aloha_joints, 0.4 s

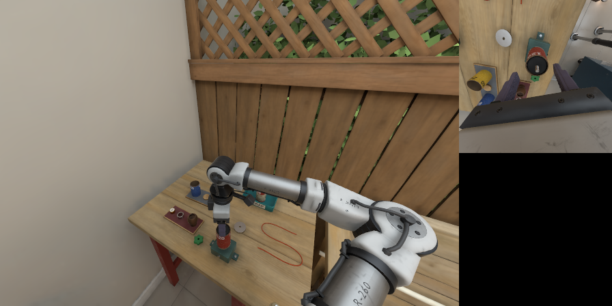R joints 58 99 -80 130 -77 92 -19, 597 53 174, 1 0 -100, -100 -4 -1, 70. Torso joints 634. Base. Camera 260 7 650, 86 6 -50, 7 -100 0
[1.007, 1.720, -1.391, 2.266, -1.347, 1.605, -0.336, 0.63, 0.634, 0.000, 0.000, 0.000]

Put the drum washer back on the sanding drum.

[1.006, 1.642, -1.418, 2.170, -1.427, 1.658, -1.098, 0.63, 0.634, 0.000, 0.000, 0.000]
